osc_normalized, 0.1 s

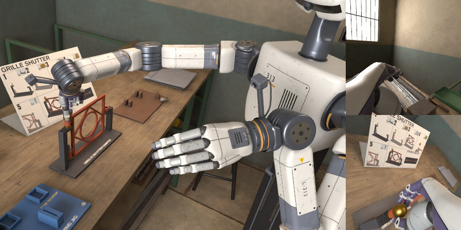R 639 -411 237, 0 0 -100, -27 -96 0, 25, tips 14 25 125, 24 65 125, 6 65 125, -10 42 56, -22 42 51. L 553 128 470, 57 -58 -58, -82 -38 -42, 96, tips 15 12 123, 21 -106 124, 4 -106 125, -13 -107 122, -28 -104 102. Camera 818 504 811, -48 -72 -51, -87 48 14

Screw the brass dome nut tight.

[-0.002, -0.001, -0.003, -0.002, 0.000, 0.085, 0.33, -0.002, -0.006, -0.002, 0.000, 0.006, 0.000, 0.000, 0.006, 0.000, 0.004, -0.014, 0.013, -0.003, -0.006, 0.007, 0.000, 0.000, 0.000, 0.000, 0.000, 0.000, -1.00, 0.000, 0.000, 0.000, 0.000, 0.000, 0.000, 0.000, 0.000, 0.000, 0.000, 0.000, 0.000, 0.000, 0.000, 0.000]
